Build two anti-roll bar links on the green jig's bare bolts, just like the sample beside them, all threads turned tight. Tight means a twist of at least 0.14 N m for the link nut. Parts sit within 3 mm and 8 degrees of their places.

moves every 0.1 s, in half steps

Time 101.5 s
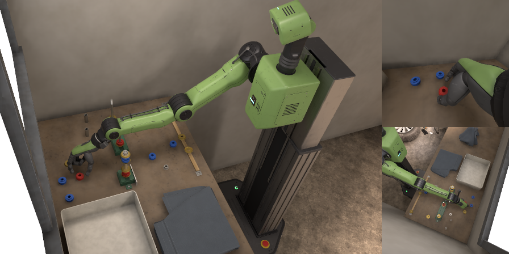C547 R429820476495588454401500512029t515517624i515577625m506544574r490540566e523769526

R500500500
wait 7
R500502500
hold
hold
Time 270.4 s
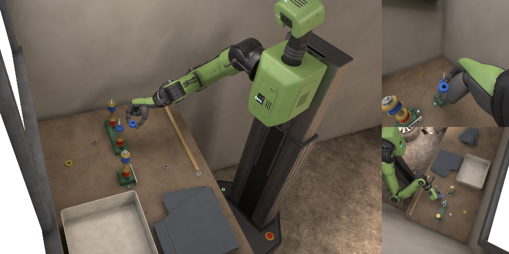C547 R475782514469587462419496558015t516526624i515566625m507545563r490543556e538776578

R448464518499528499500
R452486517499524496500
R462502515500520494500
R475508511500514494500
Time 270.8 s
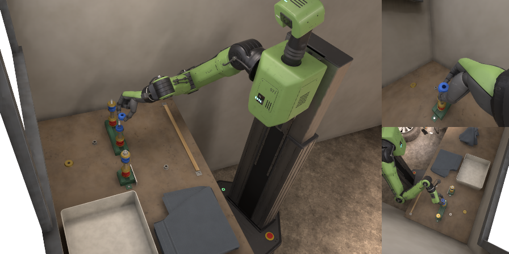C547 R465778517465588467430499572015t516526624i515566625m507545563r490543555e530774571

R486506506500508497500
hold
hold
R500500500
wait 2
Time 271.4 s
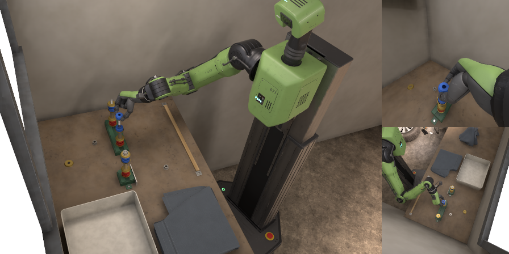C547 R463779518465588468433500574015t516526624i515566625m507545563r490543555e529774570

hold
R500504500500498500500
R497510500501496501500
R497514500501496501500
R500516500500496500500
